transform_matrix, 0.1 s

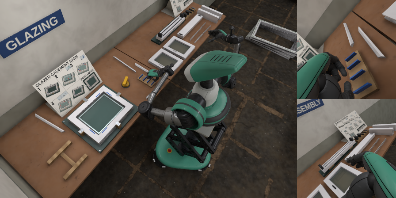R 253 -527 303, 78 35 -52, 41 -91 0, 96, tips 15 -12 123, 21 106 124, 4 106 125, -13 107 122, -28 104 102. L 475 -60 66, 12 15 -98, -99 1 -12, 5, tips 17 -33 106, 18 -61 108, 6 -44 75, -10 -40 66, -21 -39 60. Base. Camera -4 783 1263, 27 -47 -84, -82 -57 5
right matrix: 0.474 0.413 0.778 0.253 0.217 -0.911 0.351 -0.527 0.854 0.002 -0.521 0.303; gripper: 0.096; thumb: 0.015 -0.012 0.123; index: 0.021 0.106 0.124; middle: 0.004 0.106 0.125; ring: -0.013 0.107 0.122; little: -0.028 0.104 0.102
left matrix: 0.012 -0.992 0.124 0.475 -0.989 0.007 0.148 -0.060 -0.148 -0.124 -0.981 0.066; gripper: 0.005; thumb: 0.017 -0.033 0.106; index: 0.018 -0.061 0.108; middle: 0.006 -0.044 0.075; ring: -0.010 -0.040 0.066; little: -0.021 -0.039 0.060
base: 0.000 0.000 0.000

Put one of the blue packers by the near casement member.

right matrix: 0.473 0.413 0.778 0.253 0.217 -0.911 0.351 -0.527 0.854 0.003 -0.521 0.303
left matrix: 0.058 -0.993 0.107 0.474 -0.988 -0.042 0.147 -0.060 -0.142 -0.114 -0.983 0.051; thumb: 0.017 -0.032 0.106; index: 0.017 -0.062 0.108; middle: 0.006 -0.044 0.074; ring: -0.010 -0.041 0.066
